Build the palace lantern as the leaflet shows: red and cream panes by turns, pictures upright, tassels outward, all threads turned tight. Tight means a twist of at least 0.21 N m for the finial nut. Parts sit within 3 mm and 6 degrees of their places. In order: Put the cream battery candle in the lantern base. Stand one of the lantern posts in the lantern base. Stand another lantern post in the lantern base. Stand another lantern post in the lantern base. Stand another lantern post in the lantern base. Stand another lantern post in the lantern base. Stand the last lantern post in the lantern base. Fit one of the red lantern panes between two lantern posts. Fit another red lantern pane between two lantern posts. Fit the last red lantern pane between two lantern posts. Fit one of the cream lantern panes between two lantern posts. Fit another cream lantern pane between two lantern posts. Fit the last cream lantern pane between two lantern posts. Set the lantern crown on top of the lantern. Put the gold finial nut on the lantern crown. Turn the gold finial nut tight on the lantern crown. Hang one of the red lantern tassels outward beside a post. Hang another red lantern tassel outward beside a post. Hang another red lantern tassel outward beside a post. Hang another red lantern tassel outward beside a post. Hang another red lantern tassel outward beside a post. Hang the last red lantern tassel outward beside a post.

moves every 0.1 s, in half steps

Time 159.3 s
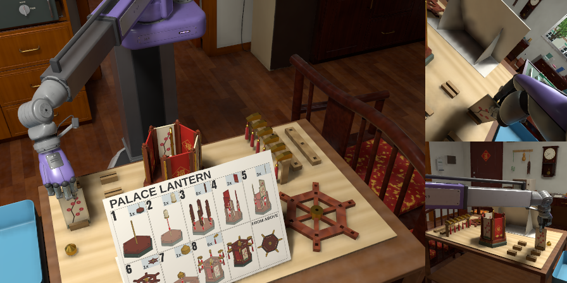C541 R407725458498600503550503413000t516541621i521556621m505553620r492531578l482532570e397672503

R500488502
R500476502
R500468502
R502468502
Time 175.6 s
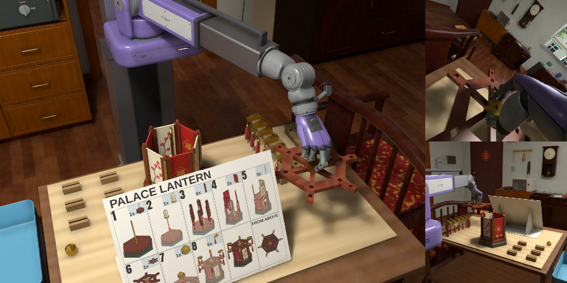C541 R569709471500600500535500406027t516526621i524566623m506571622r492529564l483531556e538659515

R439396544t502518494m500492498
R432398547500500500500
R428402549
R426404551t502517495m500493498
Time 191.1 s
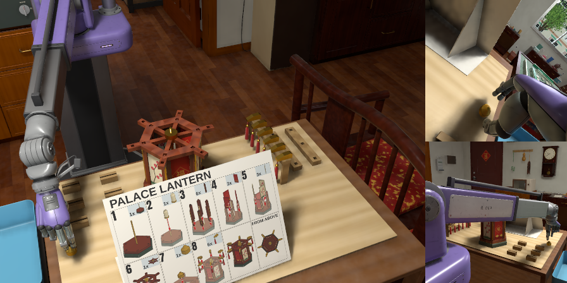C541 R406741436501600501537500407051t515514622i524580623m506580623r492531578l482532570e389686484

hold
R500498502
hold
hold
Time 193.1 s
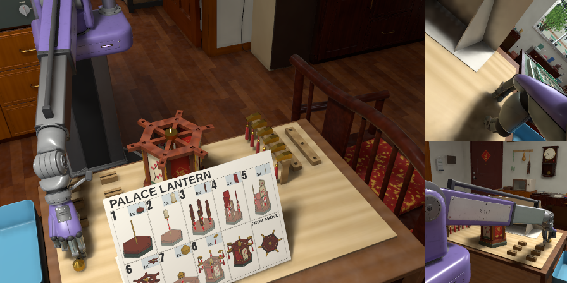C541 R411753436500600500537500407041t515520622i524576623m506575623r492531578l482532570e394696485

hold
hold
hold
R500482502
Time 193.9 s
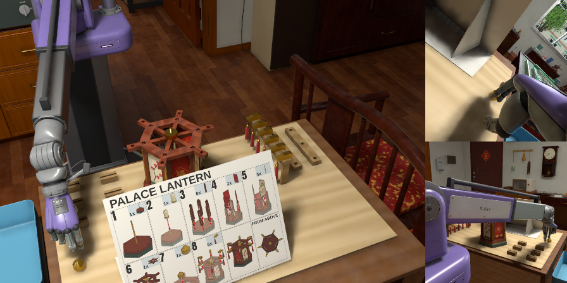C541 R411744436500600499536500407040t515520621i524576623m506575623r492531578l482532570e393690485

R475474486
R456492473t500500501
R442502464
R444506466
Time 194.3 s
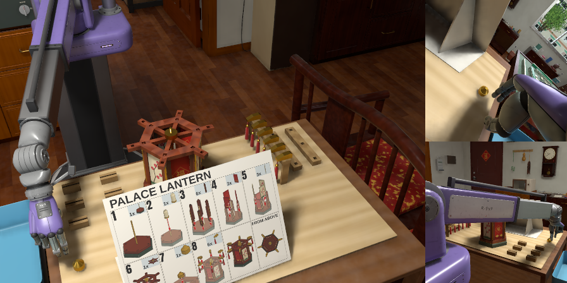C541 R402743430500600500537500407040t515520622i524576623m506575623r492531578l482532570e387687480

R460504477
R479500490
R492498497
hold
hold
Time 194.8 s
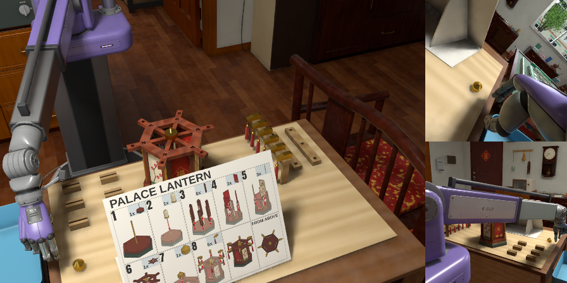C541 R398743427500600500537500407040t515520622i524576623m506575623r492531578l482532570e382688477

R518496497500504500500
R539492491500508500500
R564488481500514500500
R574488477500516500500
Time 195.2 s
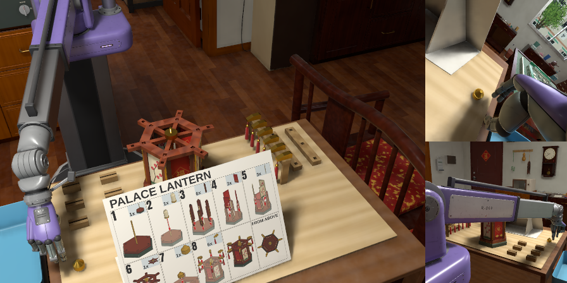C541 R405742425500600500531500405040t515520622i524576623m506575623r492531578l482532570e390687475

R561500482500512500500
R539516489500508500500
R514534495
R504546500
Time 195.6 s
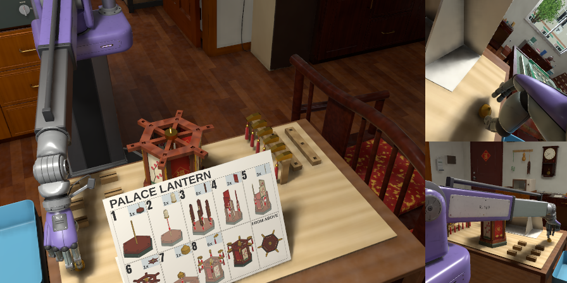C541 R414745422500600500525501403040t515520622i524576623m506575623r492531578l482532570e399690472

R500548502
R500534502
R498518502
hold
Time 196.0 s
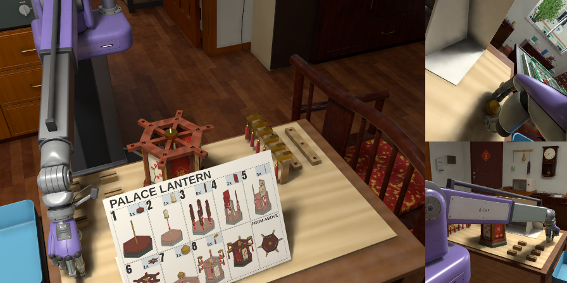C541 R414753422500600500525501403040t515520622i524576623m506575623r492531578l482532570e399697472

hold
R500498502
Rt500503500i500495500m500497500
Rt500506500i500492500m500494500
Rt500509500i500492500
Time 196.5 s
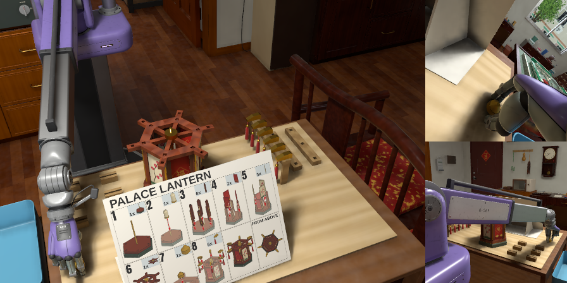C541 R414753422500600500525501403036t515521622i524572623m506572623r492531578l482532570e399697472

Rt500506500i500492500m500494500
Rt500506500m500494500
Rt500504499m500498499
Rt500507498i499496499m500498499r500500499
Rt501511496i499494499m500497498r500499496l501499497
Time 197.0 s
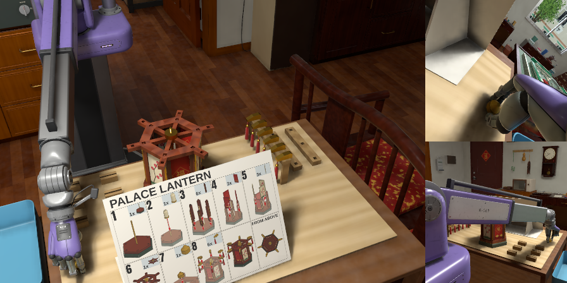C541 R414753422500600500525501403025t515525623i524566623m506566623r492531578l482532570e399697472

Rt501514495i499493498m500495498l502499496
Rr500499496
Ri499491498m500495498r500499496l502500496
Rt501512497r500499496l501499496
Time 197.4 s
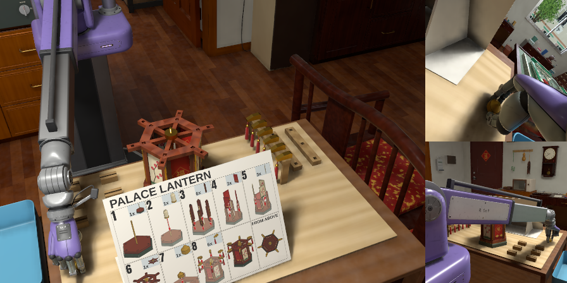C541 R414753422500600500525500403023t515528621i524565623m506565622r492530574l483531566e399697472

Rr500499496
R498494502r500499496l501499496
R498480502r500499496l501500496
R502464504
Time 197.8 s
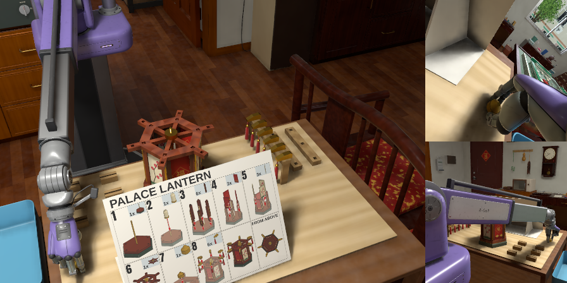C541 R414753422500600500525500403023t515527622i524565623m506565622r492529570l484530561e399696472

R511444515500498500500r500499496l500500498
R524432528500494500500
R539418547500486500500t502513497r500500496l500501498
R552414564500480500500
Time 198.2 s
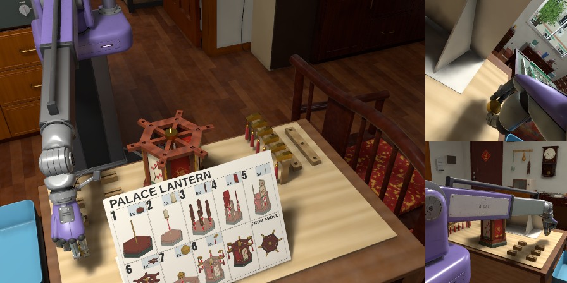C541 R419739427500600500530500405023t515527622i524565623m506565622r492528566l483530558e402685477

R557414574500474498500
R563420579500470498500
R564424583500466500500r499501498
R566428587502464500500
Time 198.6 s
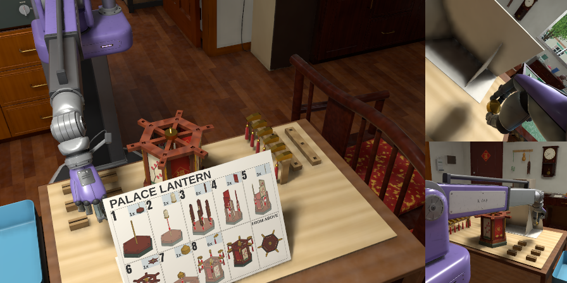C541 R432723443500600499548500412023t515527622i524565623m506565622r492528565l483531556e409670490

R564432589502462500500
R564436589502460498500
R566436591500458498500
R567440593502456498500
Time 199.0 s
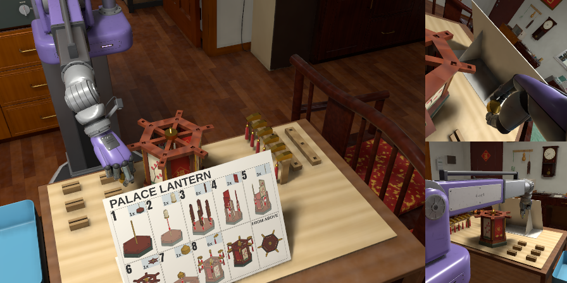C541 R446710461500600499571500429023t515527622i524565623m506565622r492529564l483531556e415659503

R567444595502454500500
R565448595502454500500
R563452595502454498500
R562454591502456498500
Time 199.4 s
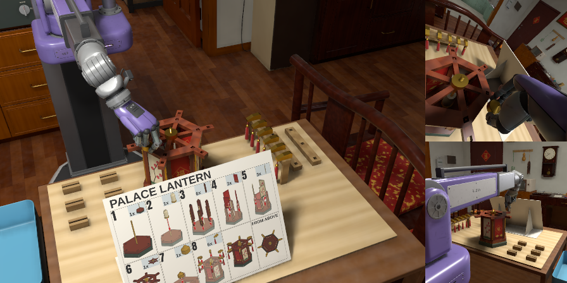C541 R459699481500600499589500455023t515527622i524565623m506565622r492529564l483531556e423650513

R554464580502460498500
R543474565502466498500
R534484551502474498500
R527492540502480500500
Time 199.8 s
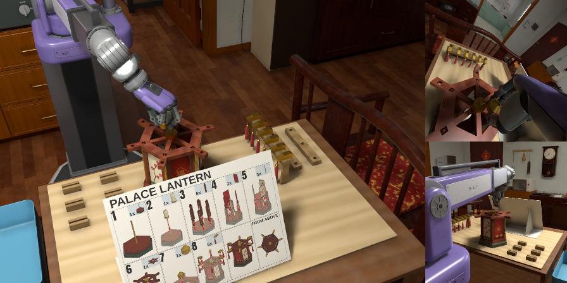C541 R469694495500600500597500477023t515527622i524565623m506565622r492529564l483531556e429646520

R514504525500488500500
R503514510500494500500
R500512502
hold
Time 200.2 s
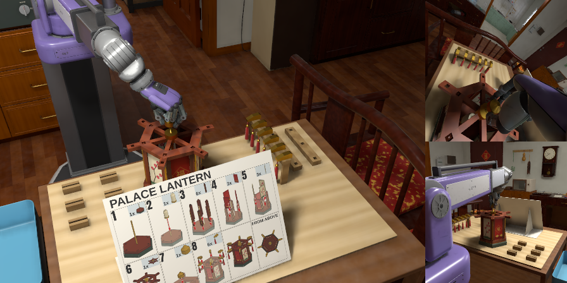C541 R471696498500600500599500483023t515527622i524565623m506565622r492529564l483531556e431647521

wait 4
R496498502
hold
hold
hold
R498498502498500498500
R498500502496500498500
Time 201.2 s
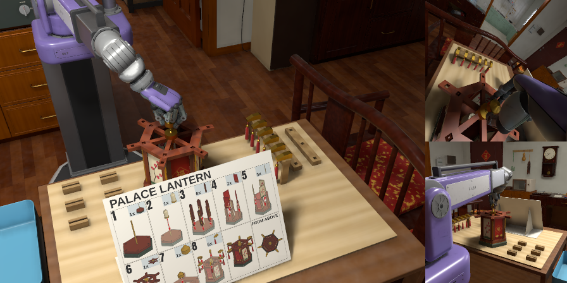C541 R471696498500600500599500483023t515527622i524565623m506565622r492529564l483531556e431648521

R498504502
R500506502
R498506502
R498506502
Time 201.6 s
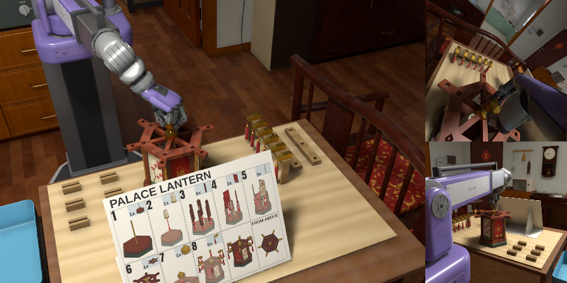C541 R472697498501600498599499483023t515527622i524565623m506565622r492529564l483531556e431649522

R498506502
R498506502
R498504502
R498504502
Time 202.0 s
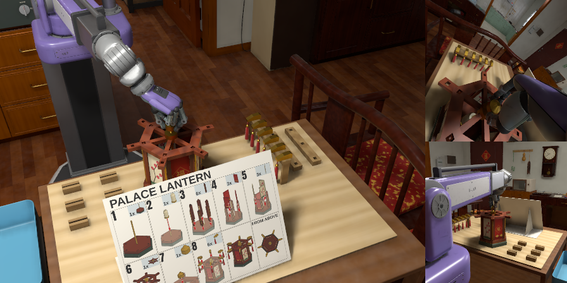C541 R472699498501600498599499483023t515527622i524565623m506565622r492529564l483531556e431650522

R498502502
R498502502
hold
hold
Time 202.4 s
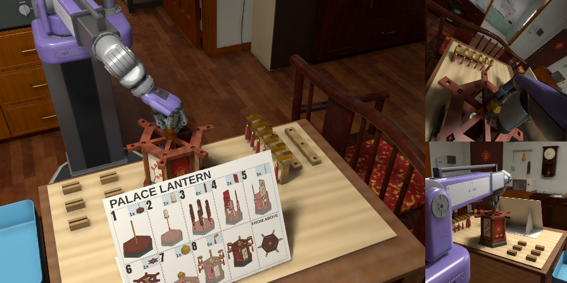C541 R472700498501600498599499483023t515527622i524564623m506565622r492529564l483531556e431651522

R498496502
hold
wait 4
R498496502500522500500
R498496502502546500500
